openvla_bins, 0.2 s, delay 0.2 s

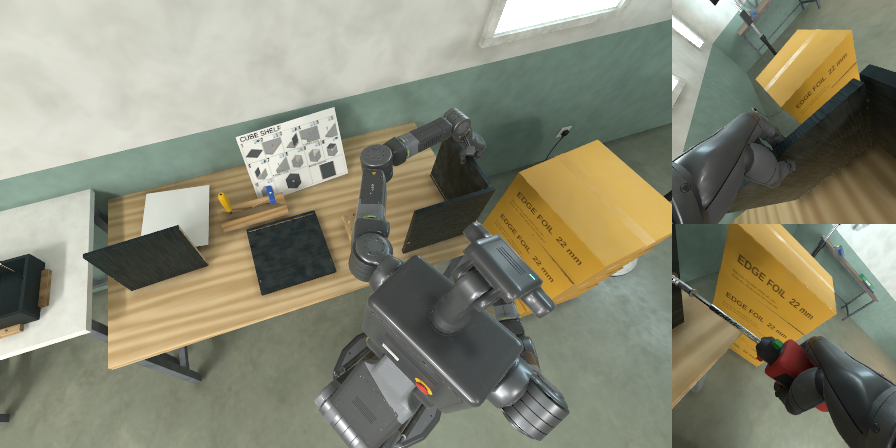R 596 158 1329, 2 51 86, 94 -31 17, 0, tips 17 36 120, 21 49 120, 5 43 119, -11 47 119, -28 80 109. L 485 -234 1302, -2 49 87, -98 17 -11, 8, tips 15 -32 124, 20 -56 125, 6 -54 126, -12 -53 121, -27 -52 108. Base. Camera 2033, -2 -51 -86

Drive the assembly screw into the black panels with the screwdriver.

128 127 128 128 128 128 0 128 128 128 128 128 128 128 128 128 128 128 128 128 128 128 128 128 128 128 128 128 0 128 128 128 128 128 128 128 128 128 128 128 128 128 128 128 128 128 128
